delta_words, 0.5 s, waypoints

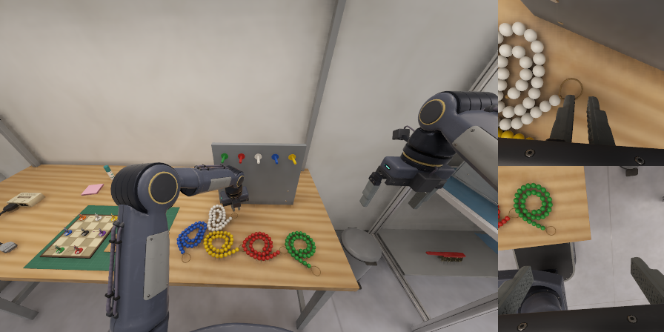R 352 318 282, 0 100 0, 100 0 -6, 110. L -60 608 505, 1 98 17, 96 -6 27, 14. Base. Camera 671, 0 59 81, 100 0 0

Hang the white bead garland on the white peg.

R right 0 L right 2 down 50 away 6 tipnear 10 cw 1 tipleft 1 B500500500
